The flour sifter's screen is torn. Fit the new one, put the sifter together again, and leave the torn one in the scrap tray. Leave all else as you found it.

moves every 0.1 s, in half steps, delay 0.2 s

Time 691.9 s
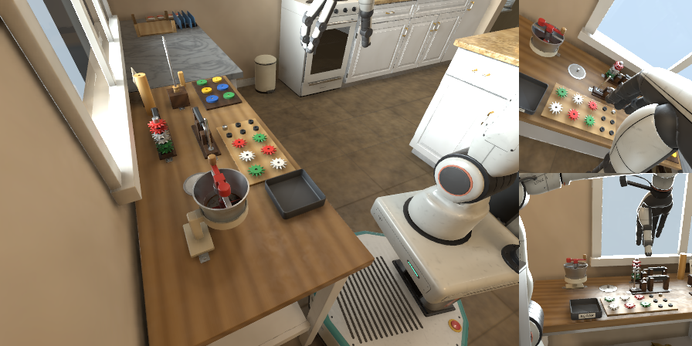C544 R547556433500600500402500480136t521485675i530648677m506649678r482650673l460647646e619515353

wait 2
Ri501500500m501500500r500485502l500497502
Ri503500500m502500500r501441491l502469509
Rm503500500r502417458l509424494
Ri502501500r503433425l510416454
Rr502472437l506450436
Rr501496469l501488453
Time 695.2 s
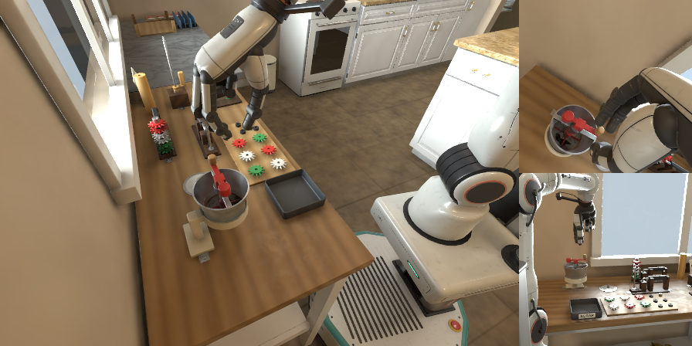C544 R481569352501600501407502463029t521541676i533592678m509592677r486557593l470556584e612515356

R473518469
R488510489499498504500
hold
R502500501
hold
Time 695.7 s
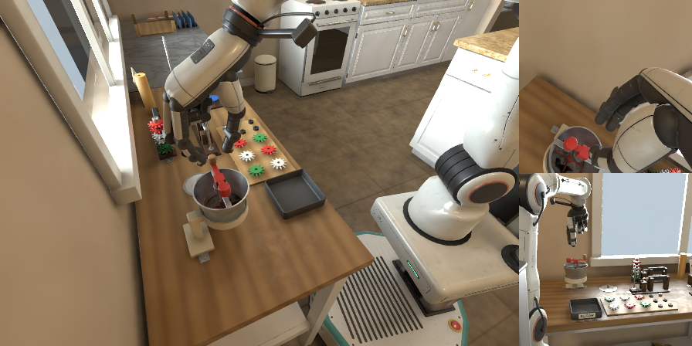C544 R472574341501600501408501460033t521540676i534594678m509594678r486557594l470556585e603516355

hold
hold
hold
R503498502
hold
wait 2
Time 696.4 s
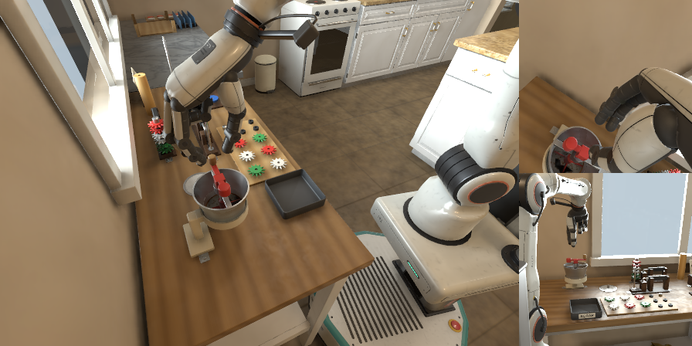C544 R473574341500600500408500460033t521540676i534594678m509594678r486557594l470556585e604516355

R502508504500502500500
R504522508500506500500
R503544515500512500500
R504564518500516500500
R503572515500512500500
R504566508500506500500
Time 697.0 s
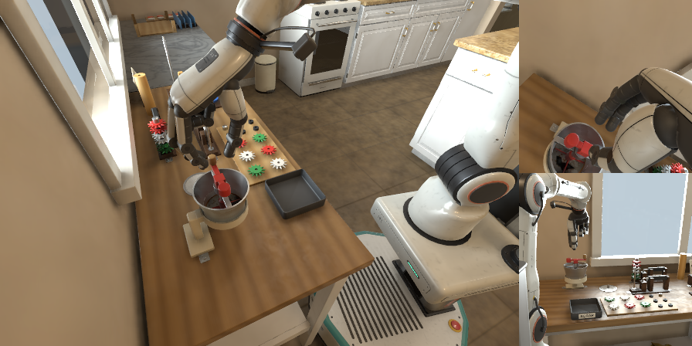C544 R473579343500600500406500465033t521540676i534594678m509594678r486557594l470556585e605516355

R503546502
R502528501
R502512501
hold
hold
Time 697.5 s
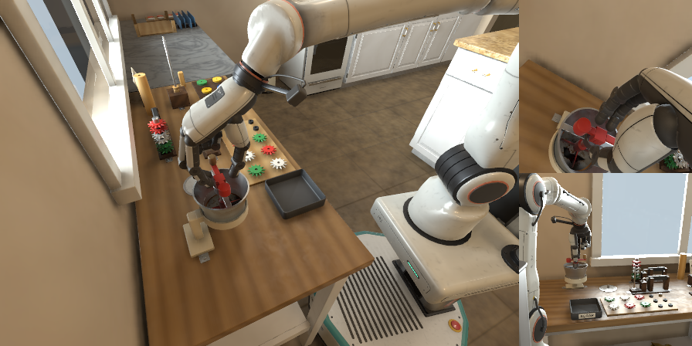C544 R473595345501600500404501470033t521539676i534594678m509594678r486557594l470556585e605516355

hold
hold
R497502498499488502500t500505500i500495500m500495500
R494504498500476503500
R496504499499482502500i500495500m500495500
R500500500t500503500i500495500m500495500
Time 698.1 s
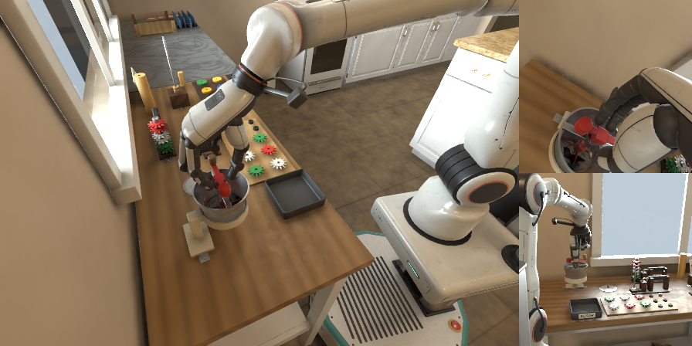C544 R472595345500600500407500464028t521542676i534591678m509592678r486557594l470556585e604516356

Rt500503500m500495500
R503498500500500500500t500503500i500497500
Rt500502499m500499499
R502498501t501506498i499496498m500497498r500500497l500500497
R502496501t501511497i499495498m500495498r500500496l501500496
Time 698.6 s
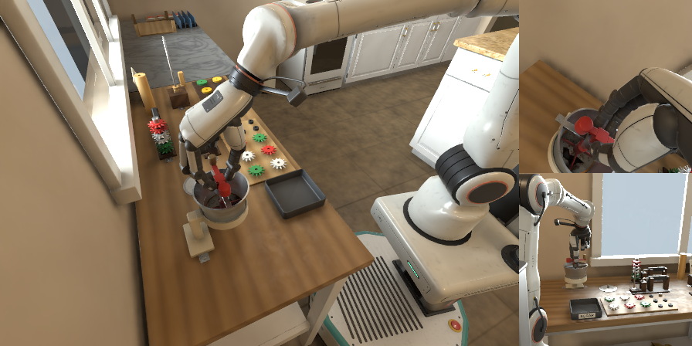C544 R472596345499600500409499459019t521545677i534586678m509586678r486557594l470556585e602516356

R502494501t501511497i499495498r500500496l501501496
R502492501t501511497r500500496l501501496
R502492501t501511497i499494499m499495498r500500496
R502492501r500501496l501501497
R502492501i499494498r500501496l500501497
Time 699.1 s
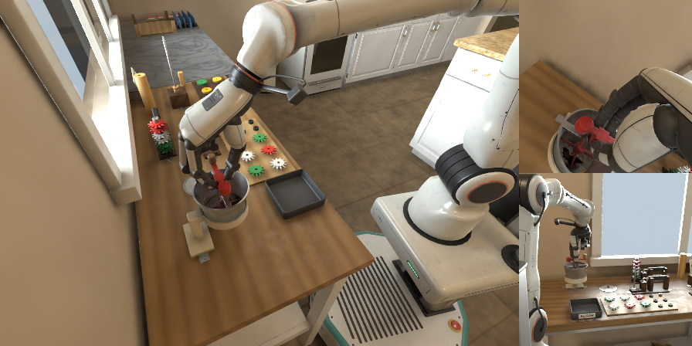C544 R472595345500600500409499459017t521547676i534585678m509585678r486557588l470557579e602516356

R502492501
R503492500r499501496l500501497
R503492500
R503492500r500501497l500501497
R502492501r500502498l500501498
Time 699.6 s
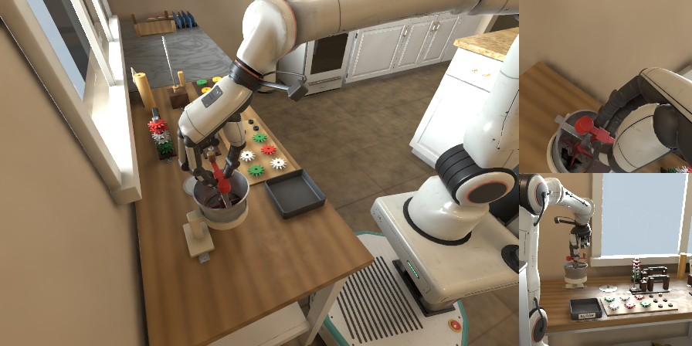C544 R472594345499600500409499459017t521546676i534585678m509585678r486558583l469558575e603516356

R502492501
R502490501
R502488501
R502486501
R502486501
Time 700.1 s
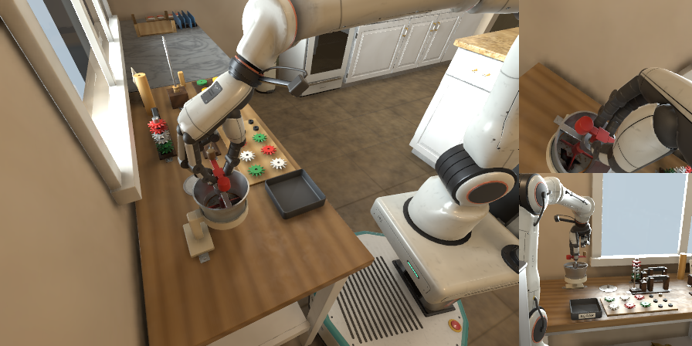C544 R472592345500600500409499459017t521546676i534585678m509585678r486560580l469560572e603516356

hold
R503496500
hold
hold
R500498493500496500500
R499498482500492500500
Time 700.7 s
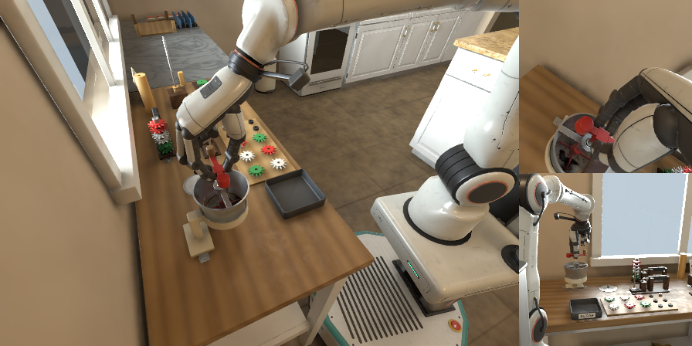C544 R472589345499600500409499459017t521546676i534585678m509585678r486560580l469560572e603516356

R496510456500490500500
R492522431500488500500
R488534413500486500500
R489538406500486500500
R489540406499486502500
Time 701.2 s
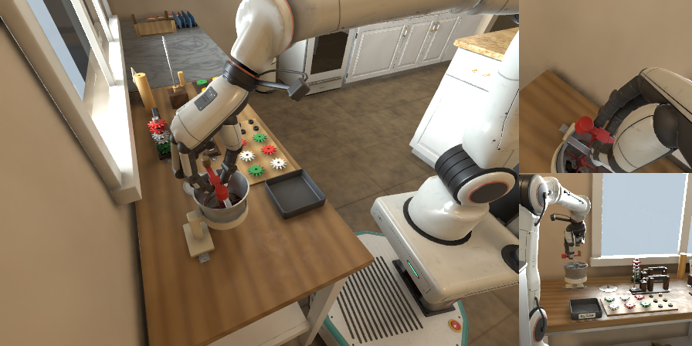C544 R471591338500600500411500454017t521546676i534585678m509585678r486560580l469560572e600517355

R490542404499484502500
R492550408497482500500
R492558418497484500500
R492574431498488503500
R495584451498492503500
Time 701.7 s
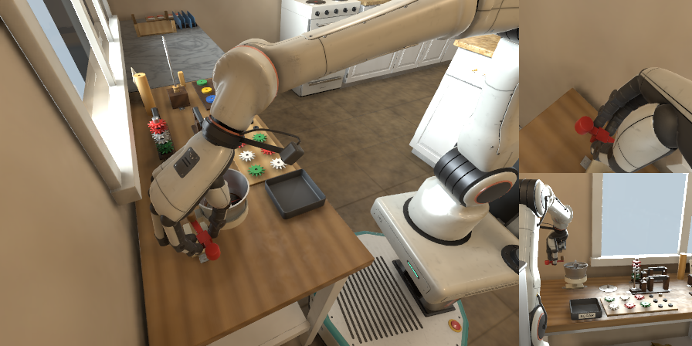C544 R468604310501600501420501440017t521547676i534585678m509585678r486560580l469560572e591519350

R499594474
R501598488
R501582498
R502562504
R502542504
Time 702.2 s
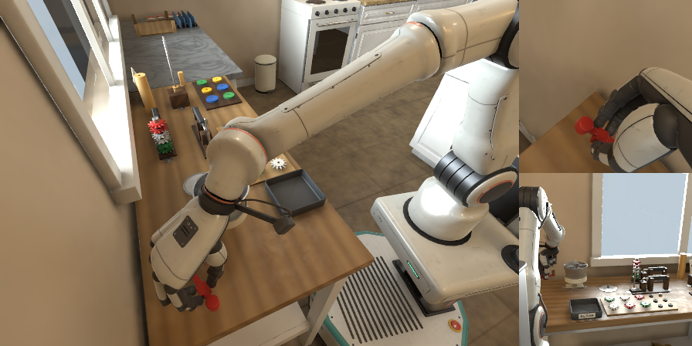C544 R466628297500600500424501435017t521547676i534585678m509585678r486560580l469560572e580524346

R502524501
R502510501
hold
hold
Rt500508498i499496499m500496498r500501500
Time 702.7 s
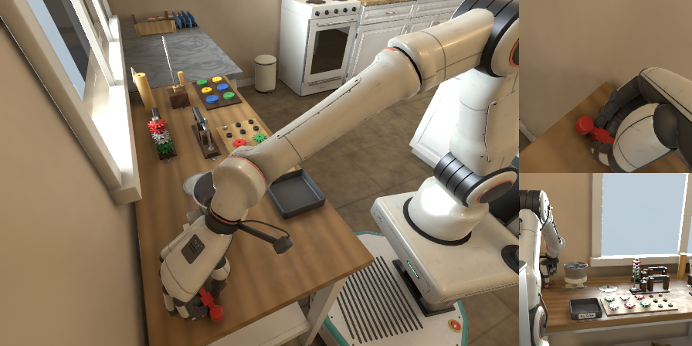C544 R466639297500600500424500435017t521546676i534585678m509585678r486560580l469560572e576526345

R502498501t500503500i500499500m500499500
Rt500499500i500501500m500501500r500499500
Rt500499500i500501500m500501500r500499500
Rt500498500i500502500m500502500
Rt500498500i500502500m500503500
Rt500494500i500507500m500507500r500500502l500499502
R500494503t500492500i500510500m500509500r500497504
R500484503m500507500r500498508l501497507
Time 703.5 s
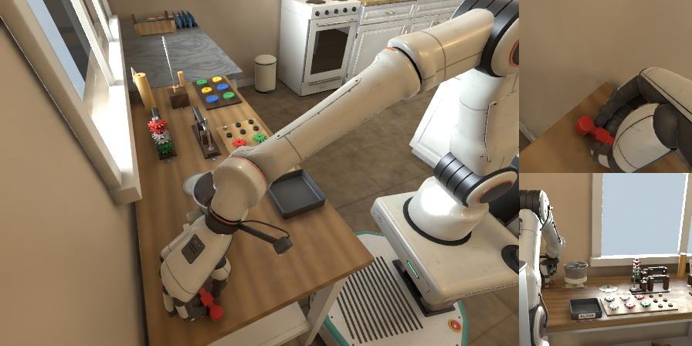C544 R466639297500600500424500435024t521543676i534588678m509589678r486559580l469559572e576526345

R502470501m500504500l501498504
R503446500500504500500r500500504l501498507
R502424501500508500500t501499500r500500503l501499506
R501406508500510500500r500500503
R504398518500512500500r500500503
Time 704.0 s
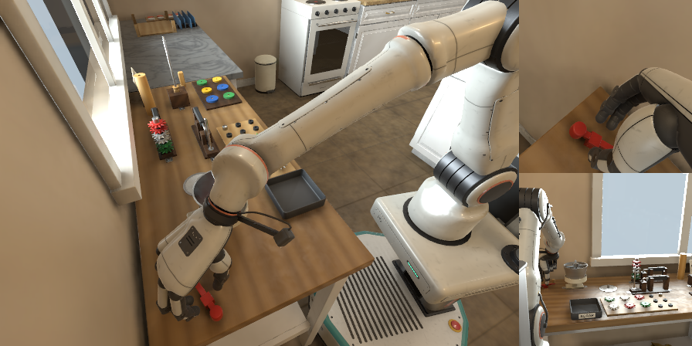C544 R466633298500600500423499436040t521536676i534597678m509597678r486557588l469556579e579524346

R507402538501514498500r500500503l500500501
R508414556501514498500
R509428574501512498500
R513444588501512498500
R514454594501512498500
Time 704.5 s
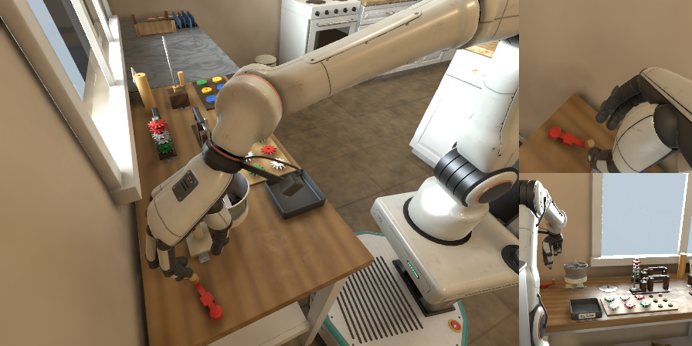C544 R467606307499600500416499446041t522535676i534597678m509598678r486557593l470555584e590520349

R515458599501510498500
R515462599501510498500
R515464599501510498500
R513480588501510498500
R510500573503510500500
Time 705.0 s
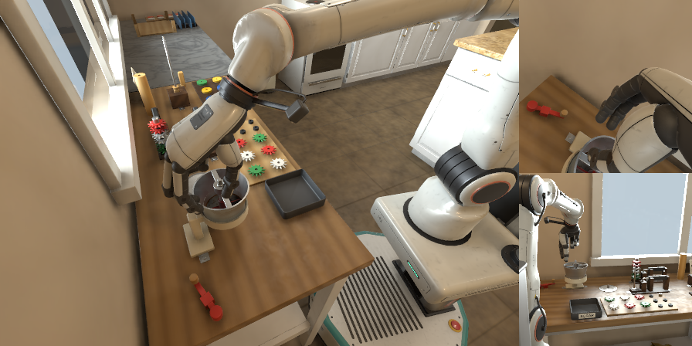C544 R471594333499600499410499456041t522535676i534597678m509598678r486557593l470555584e600517354

R506528542
R503546515
R502546501501500498500
R501528498
R503512500
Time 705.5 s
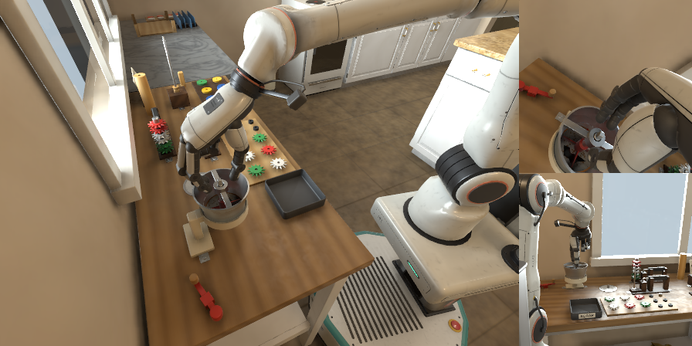C544 R472597345500600500408500461041t522535676i534597678m509598678r486557593l470555584e602516356

hold
hold
hold
R502502501t500505500i500495500m500495500
R500502500t500510500i500490500m500490500
Rt500504500i500498500m500498500
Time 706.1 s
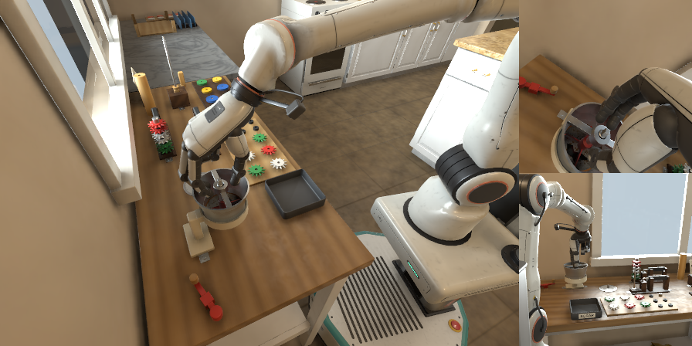C544 R472601345500600500408500461041t522535676i534597678m509598678r486557593l470555584e602517356

Rt500499500i500499500m500499500
Rt500499500i500499500
Rt500507499i499494499m500495499r499500499l501500499
Rt501515496i499492498m500492497r500500496l501501496
Rt500499500i500499500m500497500r500500501l500500501
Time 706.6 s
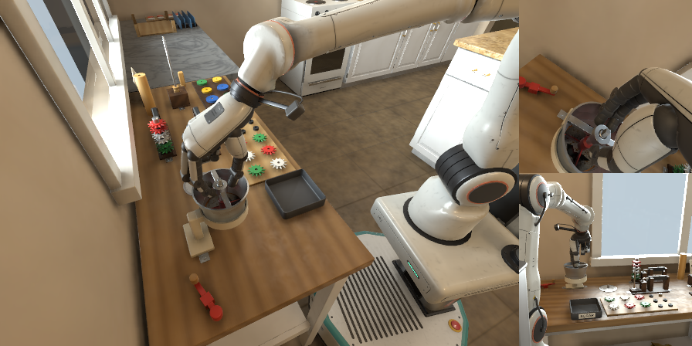C544 R472602345500600500408500461029t521540676i534591678m509591678r486557593l470555584e601517356

Rt500504499i500497499m500499500r500500501l500500501
Rt501512497i499493498m500497499r500501498l500500498
Rt501514497m500496498r500500496l501501496
R502494501r500500496l501501496
R502482501i499493498m500496498r500500496l501501497
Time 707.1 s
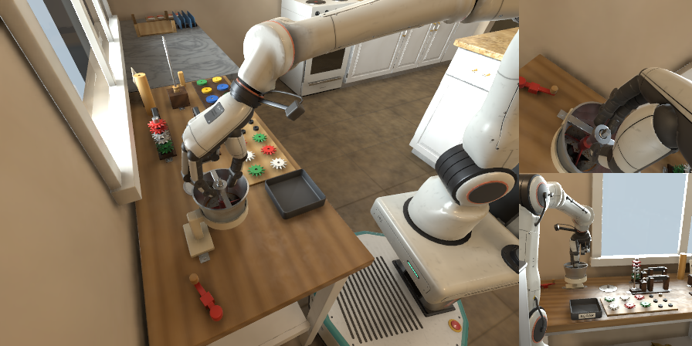C544 R472602345500600500408500461024t521543676i534589678m509588677r486558590l470556582e601517356

R502470501r500501496l501501497
R502450501t502514496i498491498m500494498r500501496l500501497
R503430500t502513497i498492498m500495499r499501496l500501497
R503414500t502515496i498491497m500494498r499501496l500501497
R511410496t503517495i499490497m499493497r499501497l500501497
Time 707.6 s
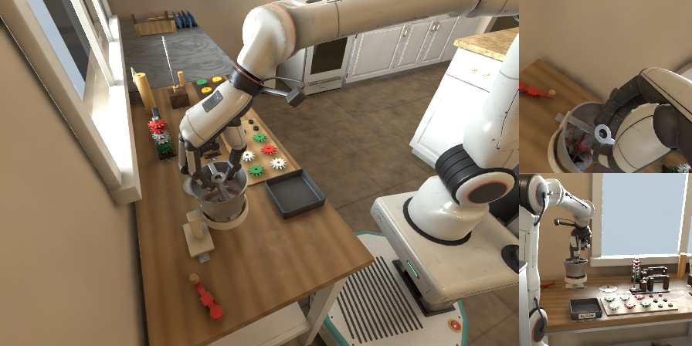C544 R472594345500600500408500461023t521544676i534589678m509588677r486558584l470558576e602516356

R532418484t503518495i499489497r500502497
R558434474l500501498
R579472462r500502499
R586512457
R584542459
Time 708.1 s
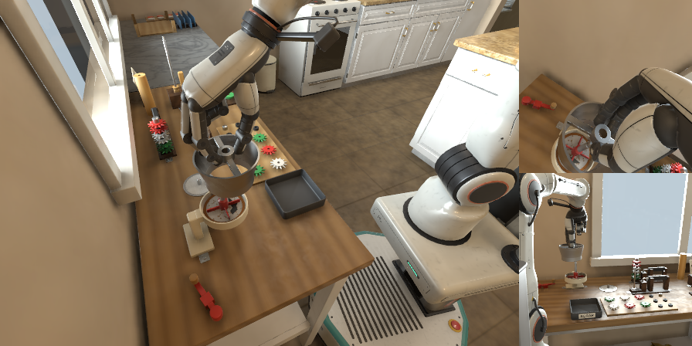C544 R481574341499600500408499461022t521545676i534589678m508588677r486560580l469560572e611515355

R575558464
R563576470
R544588478
R524594488
R511598496
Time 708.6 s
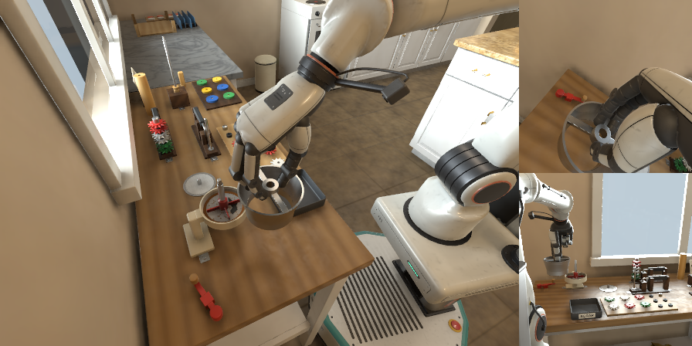C544 R500587331499600500408500461022t521545676i534590678m508587677r486561580l469560572e631516356

R504594501
R502584501
R500558503
R500534503
R502512501
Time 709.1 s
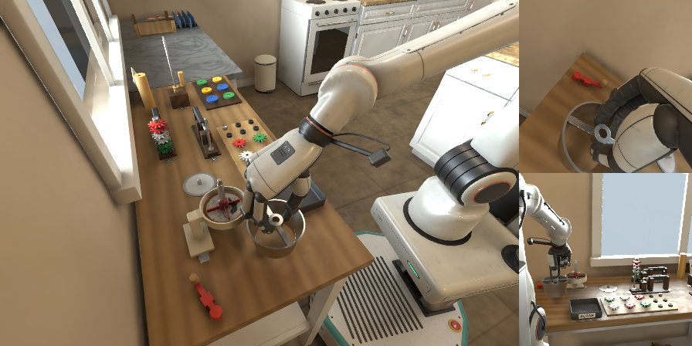C544 R503614330501600500408501461022t521545676i534590678m508587677r486561580l469560572e629516356

R500502500
hold
hold
hold
Ri497488496
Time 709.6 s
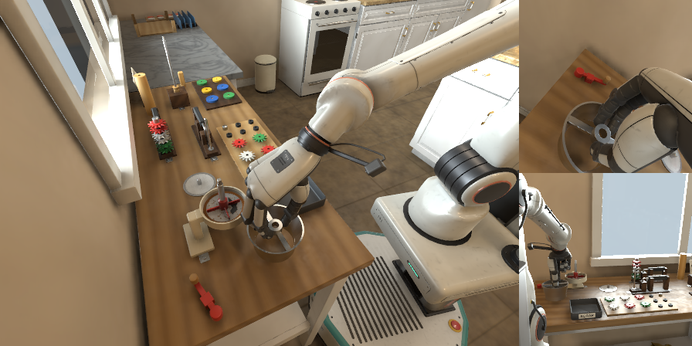C544 R503618330500600500408500461022t521545676i534590678m508587677r486561580l469560572e627516355

R502500501
R500504503496500502500
R500514503494500501500
R502524501496500499500
R502526501m501495498
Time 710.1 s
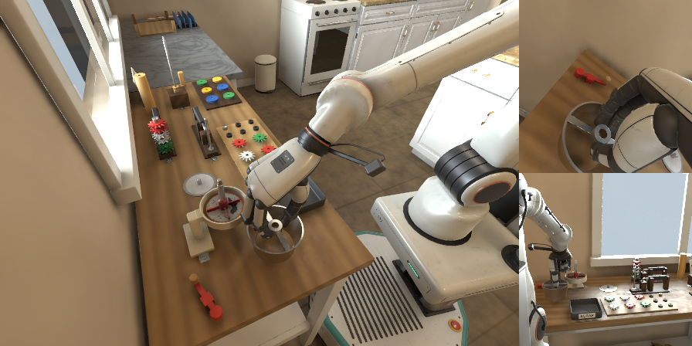C544 R503619330499600498408499461022t521545676i534589678m508587677r486561580l469560572e627516355

R502520501
R502510501
hold
R500500500
hold
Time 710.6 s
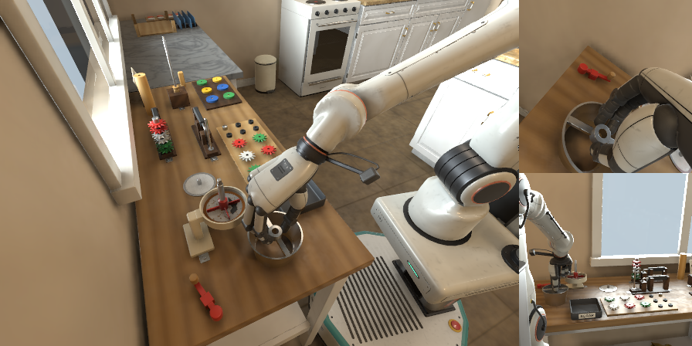C544 R503624330500600497408499461022t521545676i534589678m509588677r486561580l469560572e624515355

hold
Rt501509498i499494498m500497499
R502498501t500499500i500499500m500499500
Ri500501500m500501500
Rt500499500i500502500m500502500
Rt500499500i500502500m500503500
R500496500t500498500i500503500m500503500
R500488500t500493500i500505500m500507500r500499502l501498504
R502474501i500505500r500497509l500498504
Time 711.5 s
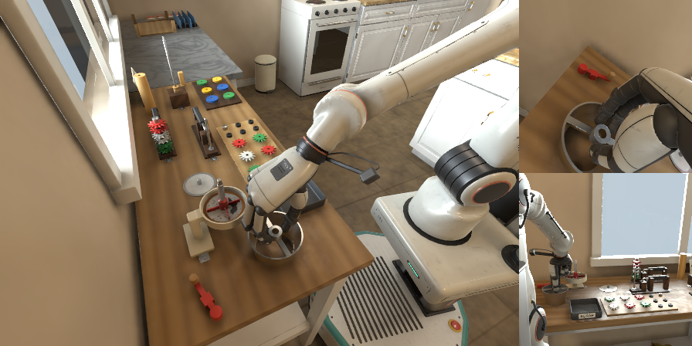C544 R503624330500600497408499461027t521542676i534592678m509590677r486561580l469560572e624515355

R500448503m500504501r500499507l501497508
R496426502r500499504l500499505
R487414507r500500503l500500504
R471408515503500500500m500501500l500500502
R452414526r500500503l501500502
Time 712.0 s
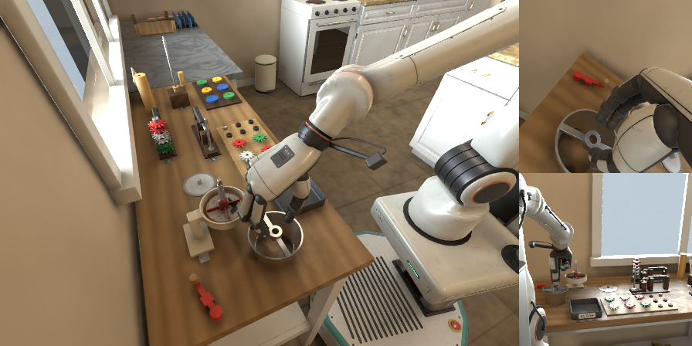C544 R503614330500600497408498461040t521535676i534598678m509597678r486559587l469556580e628516355

R437430533r500500503l501500502
R424450537l501500502
R416460541503500500500r500499502
R420472542r500499502l500499501
R432482536
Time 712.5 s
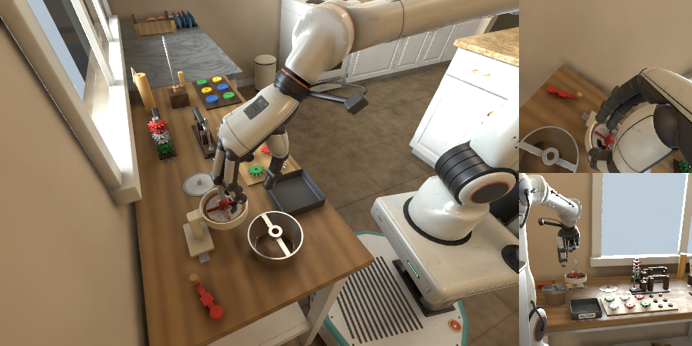C544 R489593337500600498408499461041t521535676i534598678m509598678r486558592l470557583e619515355

R449494527
R472504514
R491504506
hold
hold
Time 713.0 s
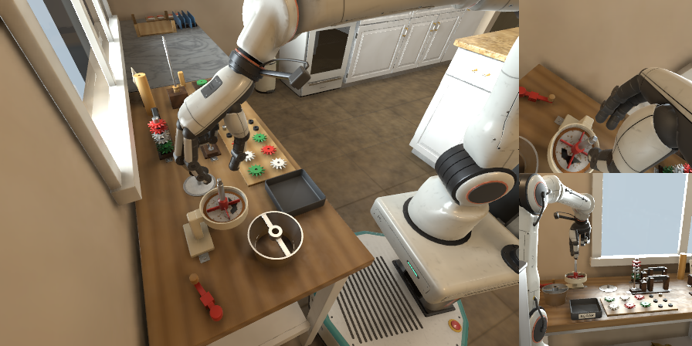C544 R473589345501600499408501460041t521535676i534598678m509598678r486557594l469556584e603516356

hold
hold
hold
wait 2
R501510498t500504500i500494500m500495500
R501522498
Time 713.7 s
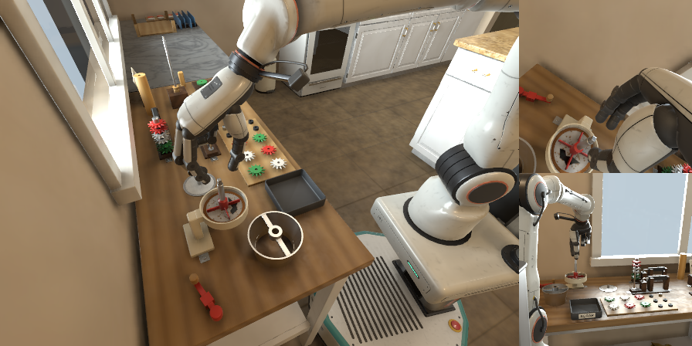C544 R472590345500600499408500461041t521535676i534598678m509598678r486557594l469556584e603516356

R500540500t500504500i500494500m500495500
R499548502502500501500t500503500i500496500m500495500
R502542501t500503500
R502524501t500503500
R502512501i500498500l501500500
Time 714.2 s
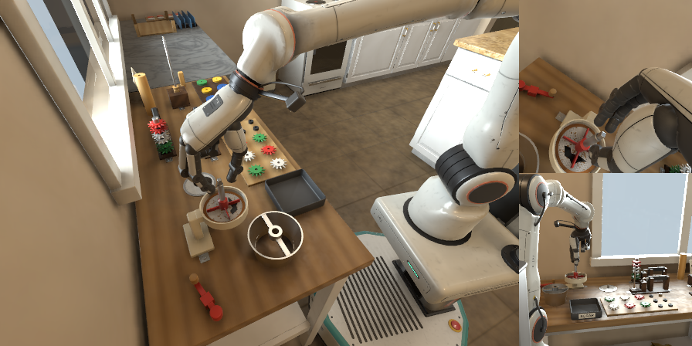C544 R472599345500600500408500461028t521540676i534590678m509591678r486557594l469556584e602517356

Rt501508498i499496498m500496498r500500497l501500498
Rt500501500i500499500m500499500r499500500l501500500
Ri500502501m500501501r500500501l500500501
Rt499498501i500500501m500499501
R503500500t500503501i500494500m500495500
R502502501
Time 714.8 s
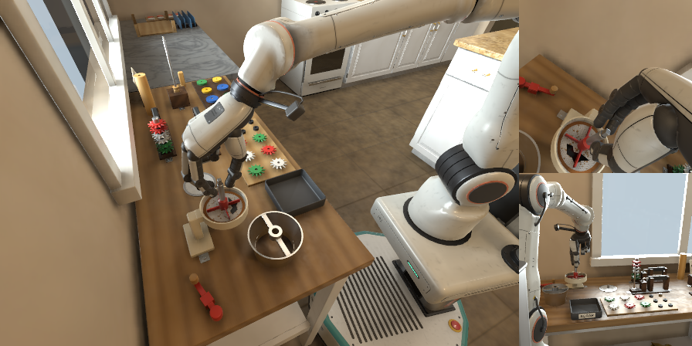C544 R472602345500600500408500461022t522545676i534588678m509588678r486557593l470556584e601517356

Rt500505500i500494500m500495500
Rt500506500i500494500m500495500
Rt499506500i500494500m500495500
Rt500505500i500493500m500495500
Rt500500499i500499499m500495500
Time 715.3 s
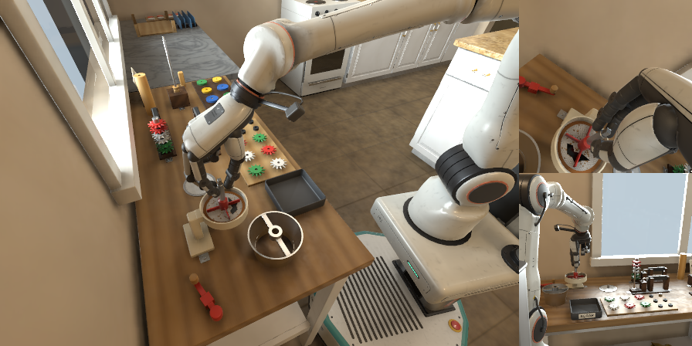C544 R472602345500600500408500461009t522550677i534580679m509581678r486557594l470556585e601517356

Rt500504498i499496498m500499499
Rt501510497i499495498m500499498r500500498l501500498
Rt501513497i499494498m500498498r500500496l501500496
R503496500r500500496
R502492501i498494498r500500496l501501496
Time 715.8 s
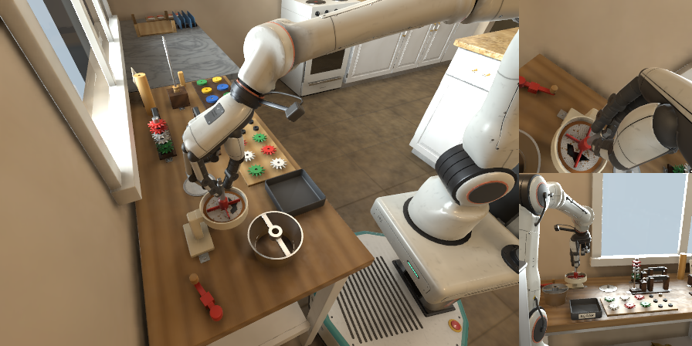C544 R472602345500600500408500461004t521551677i534577678m509577677r486557593l470556584e601517356

R502482501t502509498i498493498r500500496l501501496
R502472501r500500496
R503456510r499501496l500501497
R502448524t502510497m499496499r499501496l500501497
R501468558t502511496i498492497m499495498r500501496l500501497
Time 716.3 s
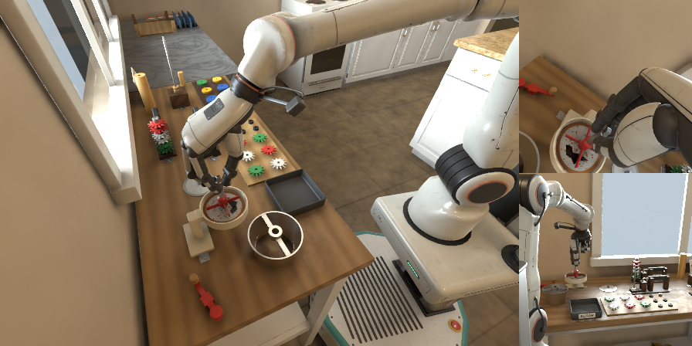C544 R472599345500600500408500461002t521553677i535577679m509577677r486557586l471557578e602516356

R502498587t502513496r500501497l500501497
R503516605i497491497r500502497
R502524602i497492497l500501498
R504548581r499502499l500501499
R504572558501500498500r499502499
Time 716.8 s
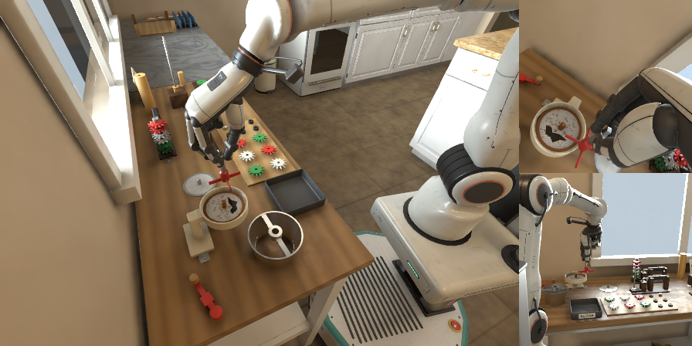C544 R472594363499600500408499460001t521554677i535577679m509576677r486559581l469559573e601517359

R504584528
R501582508
R503562500
R501536498
R501512498
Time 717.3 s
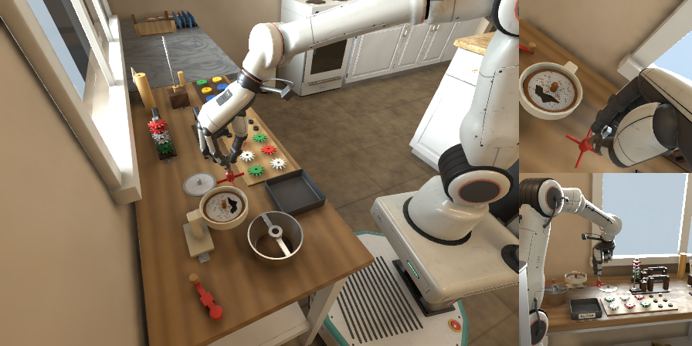C544 R472610376500600499408500460001t521554677i534577679m509576677r486561580l469560572e594519363

R503502500t502511496i498493497m500497498
Rt501509497i499494498m500498499
hold
Ri498493498m500497499
R502502501497500500500
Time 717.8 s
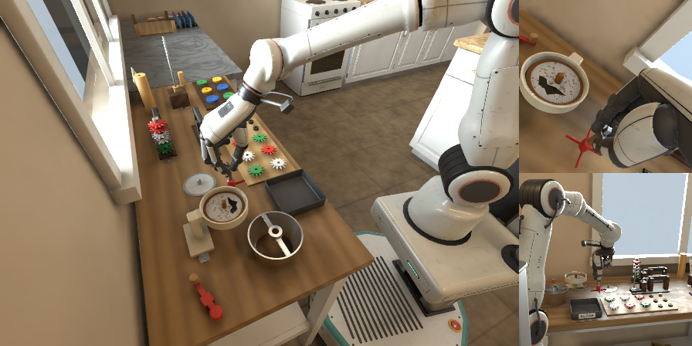C544 R472618376500600500408500460001t521554676i534577679m509577677r486561579l469560572e593519363

R502508504494500501500
R501518506493500500500
R502526504
R502526501497500500500
R503518500
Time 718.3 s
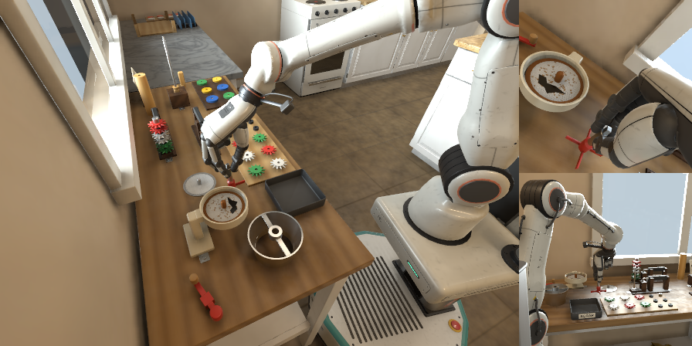C544 R472619376500600498408499460001t521554676i534577679m509577677r486561579l469560572e592519364

hold
R502500501
hold
hold
hold
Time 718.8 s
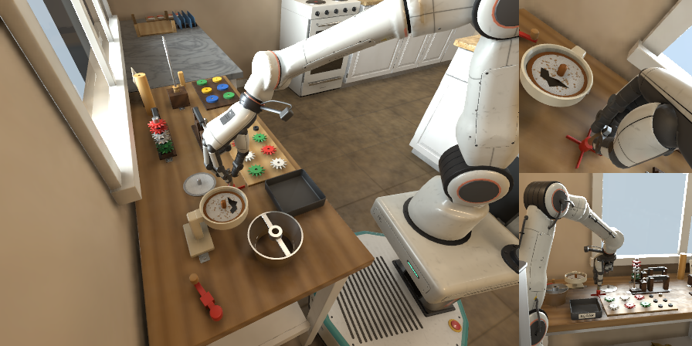C544 R472624377500600496408498460001t521554676i534577679m509577677r486561579l469560572e590520365

Rt501504498i499498498m500501499r500499502l501499502
Rt501496499i500509500m500508500r500499506l502497507
Rt501491500i500509499m500512500r500496510l501497510
Rt500490501i500511500m500511501r500498510l501498508
R501496498i500506500l500499505
R501486498i499502500m500501501r500500503
R502474497r500500502l500500502
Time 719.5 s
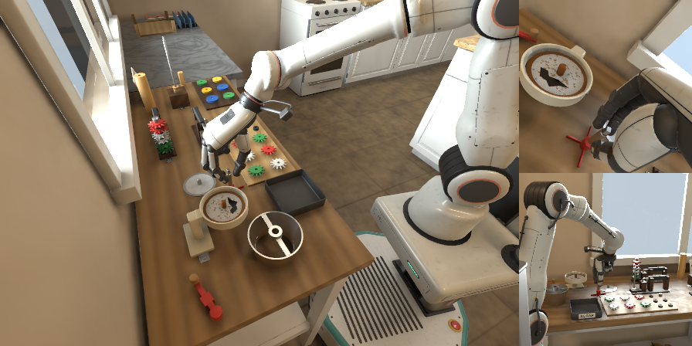C544 R472624377500600496408498460020t521546676i534587678m509588677r486557590l470556582e590520365

R502456484
R501444466503500500500r500500501
R502444438
R503452417503500500500
R502460408503500500500
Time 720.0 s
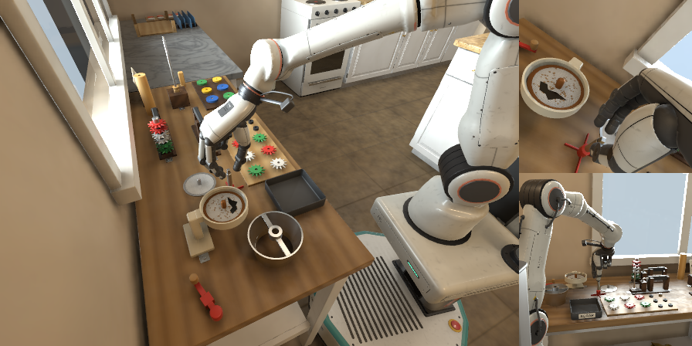C544 R472617374500600496408498461024t521543676i533589678m509589678r486557594l469556585e594519363

R500468407
R502486418502498501500
R503506434502498501500
R502528464
R501542488
